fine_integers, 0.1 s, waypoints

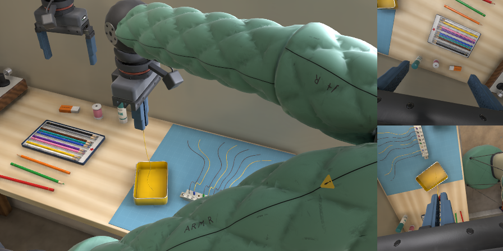R 450 -281 248, 0 0 -100, -99 14 0, 4. L 640 -35 257, 0 0 -100, 0 100 0, 110. Camera -117 -510 754, 74 17 -65, 22 -97 0
44959,-28099,24784,-20612,23704,61,418,64029,-3492,25683,11,-31388,-36,11000

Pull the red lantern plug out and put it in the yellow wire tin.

45442,-28108,22819,-20453,23824,-2,563,64061,-3435,25640,11,-31398,-19,11000
